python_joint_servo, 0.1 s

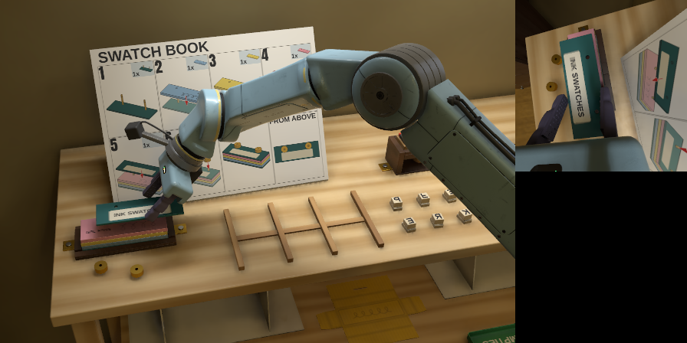R joints -32 57 13 67 26 40 90, 569 533 76, 1 66 -75, 100 -1 1, 51. Torso joints 425. Base. Camera -271 527 763, 77 -17 -62, -22 -98 0
arm.servo_j([-0.561, 0.996, 0.234, 1.178, 0.461, 0.703, 1.573])
arm.gripper.move(0.051)
torso.move(0.425)
base.move(0.000, 0.000, 0.000)

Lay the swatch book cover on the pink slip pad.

arm.servo_j([-0.615, 1.050, 0.203, 1.077, 0.447, 0.724, 1.615])
arm.gripper.move(0.040)
